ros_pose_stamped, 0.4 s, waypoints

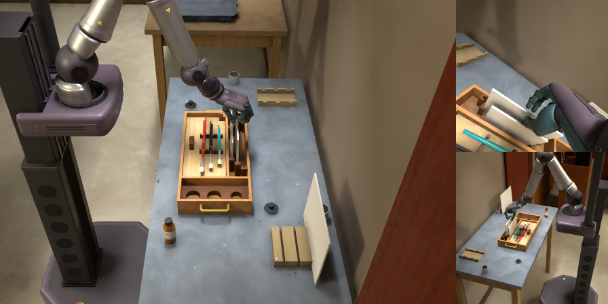R 520 40 158, 12 5 -99, 99 2 12, 15, tips 15 32 124, 24 62 125, 6 62 125, -10 41 64, -21 39 58. Base. Camera 446 -1165 1108, 3 74 -67, 100 -2 2
pose: {position: {x: 0.5200, y: 0.0401, z: 0.1577}, orientation: {x: 0.697, y: 0.714, z: 0.059, w: 0.024}}
gripper: {position: 0.0145}
thumb: {thumb_x: 0.0150, thumb_y: 0.0321, thumb_z: 0.1239}
index: {index_x: 0.0235, index_y: 0.0617, index_z: 0.1252}
middle: {middle_x: 0.0062, middle_y: 0.0617, middle_z: 0.1251}
ring: {ring_x: -0.0098, ring_y: 0.0413, ring_z: 0.0642}
little: {little_x: -0.0215, little_y: 0.0395, little_z: 0.0585}
base: {forward: 0.0000, left: 0.0000, turn_left: 0.000}

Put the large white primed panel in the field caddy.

pose: {position: {x: 0.5232, y: 0.0342, z: 0.1883}, orientation: {x: 0.697, y: 0.714, z: 0.059, w: 0.024}}
gripper: {position: 0.0149}
thumb: {thumb_x: 0.0150, thumb_y: 0.0314, thumb_z: 0.1240}
index: {index_x: 0.0235, index_y: 0.0616, index_z: 0.1252}
middle: {middle_x: 0.0062, middle_y: 0.0621, middle_z: 0.1252}
ring: {ring_x: -0.0098, ring_y: 0.0408, ring_z: 0.0657}
little: {little_x: -0.0214, little_y: 0.0395, little_z: 0.0593}
base: {forward: 0.0000, left: 0.0001, turn_left: 0.000}
